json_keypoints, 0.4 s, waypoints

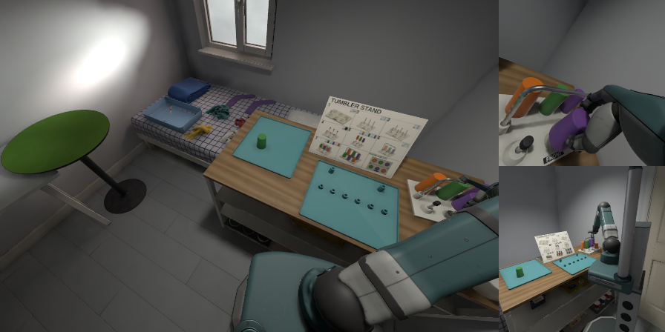R 474 -565 163, 11 -15 -98, 56 -81 19, 43, tips 15 16 124, 24 75 125, 7 74 125. Base. Camera 13 187 765, 60 12 -79, 20 -98 0
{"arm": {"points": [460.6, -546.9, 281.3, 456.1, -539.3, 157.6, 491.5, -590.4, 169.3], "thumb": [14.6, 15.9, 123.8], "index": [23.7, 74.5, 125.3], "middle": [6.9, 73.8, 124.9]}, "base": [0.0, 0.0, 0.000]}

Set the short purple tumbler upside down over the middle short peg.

{"arm": {"points": [464.6, -576.4, 274.0, 464.5, -575.5, 151.6, 490.9, -615.1, 160.9], "thumb": [16.6, 27.9, 122.8], "index": [23.0, 68.5, 124.4], "middle": [6.8, 68.8, 123.8]}}
